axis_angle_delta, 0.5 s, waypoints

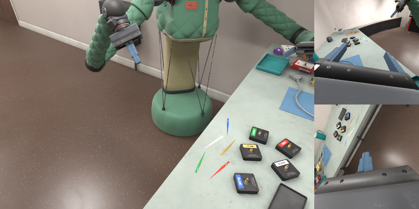R 740 -419 182, 65 32 -69, 6 -92 -38, 0. L 737 266 148, 45 -89 -7, -84 -39 -36, 110. Camera 1499 -470 570, -77 13 -62, 16 99 0

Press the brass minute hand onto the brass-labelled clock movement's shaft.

right position: 14.6 14.3 -2.9; rotation: -0.16 0.58 -0.80 34.4; gripper: 0.0
left position: 0.0 0.2 0.0
